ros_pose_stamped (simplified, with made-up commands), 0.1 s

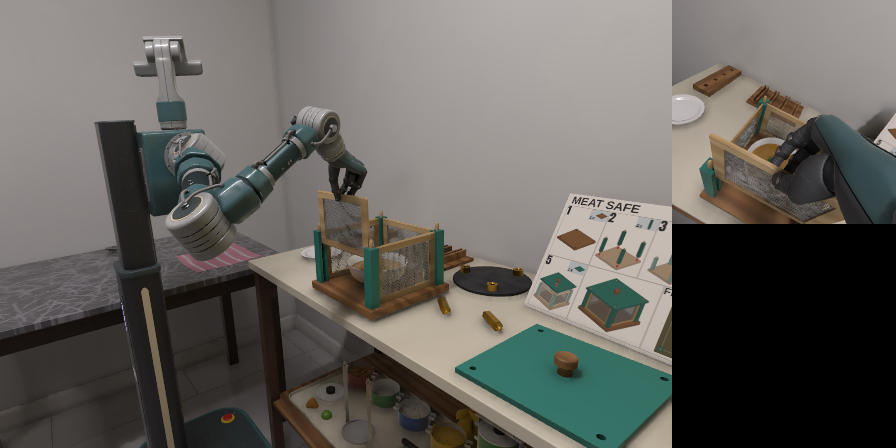R 339 -373 291, 2 32 -95, 100 7 5, 1, tips 13 37 124, 24 54 125, 2 52 125, -10 43 56, -22 42 51. Base. Camera -255 -1238 476, 54 81 -24, 82 -56 -5
pose: {position: {x: 0.3387, y: -0.3734, z: 0.2908}, orientation: {x: -0.668, y: -0.725, z: -0.129, w: 0.102}}
gripper: {position: 0.0009}
thumb: {thumb_x: 0.0131, thumb_y: 0.0371, thumb_z: 0.1242}
index: {index_x: 0.0237, index_y: 0.0540, index_z: 0.1249}
middle: {middle_x: 0.0023, middle_y: 0.0520, middle_z: 0.1252}
ring: {ring_x: -0.0099, ring_y: 0.0428, ring_z: 0.0561}
little: {little_x: -0.0220, little_y: 0.0420, little_z: 0.0509}
base: {forward: 0.0000, left: 0.0000, turn_left: 0.000}

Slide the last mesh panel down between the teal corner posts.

pose: {position: {x: 0.3382, y: -0.3741, z: 0.2524}, orientation: {x: -0.668, y: -0.726, z: -0.129, w: 0.102}}
gripper: {position: 0.0004}
thumb: {thumb_x: 0.0131, thumb_y: 0.0535, thumb_z: 0.1182}
index: {index_x: 0.0222, index_y: 0.0473, index_z: 0.1225}
middle: {middle_x: 0.0047, middle_y: 0.0404, middle_z: 0.1186}
ring: {ring_x: -0.0100, ring_y: 0.0431, ring_z: 0.0560}
little: {little_x: -0.0216, little_y: 0.0420, little_z: 0.0508}
